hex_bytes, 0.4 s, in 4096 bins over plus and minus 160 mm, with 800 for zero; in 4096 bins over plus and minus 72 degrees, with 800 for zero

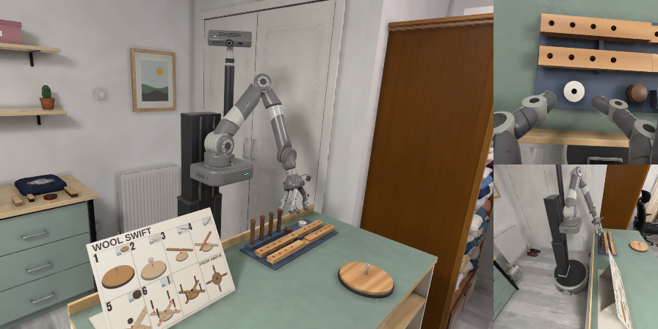R 304 613 1504, 29 90 -33, -70 -3 -71, 45, tips 0 -37 175, 30 119 162, 0 31 177, -30 124 158. Base. Camera 710, 1 25 97, 100 -4 0

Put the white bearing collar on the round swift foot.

79C7FCA12815803825ADF8007E481680081B7F580085A81F8008237E1800800800
